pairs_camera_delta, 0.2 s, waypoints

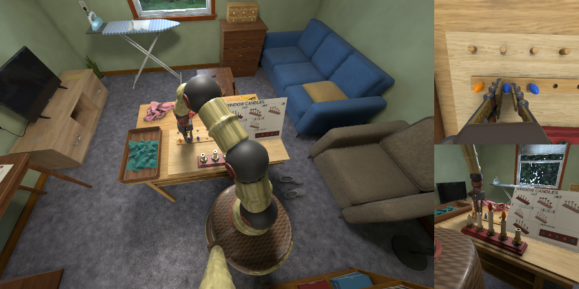R -203 -42 1045, -1 52 86, 98 -18 11, 19. Camera 925, 0 -52 -86

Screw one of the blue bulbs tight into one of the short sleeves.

position x=+0 y=-10 z=-17 rotation rx=+0.3 ry=+0.1 rz=-0.1 grip=-10
